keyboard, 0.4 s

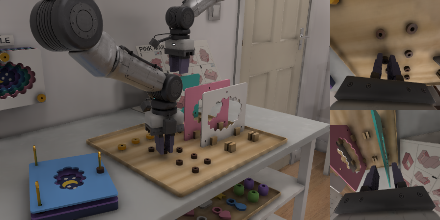R 49 198 1130, 0 100 0, -67 0 74, 34. L -1 366 836, 0 100 0, 93 0 38, 16. Base. Camera 400, 0 29 96, 100 0 0

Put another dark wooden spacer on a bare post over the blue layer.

L> a43 r68 s16 x16
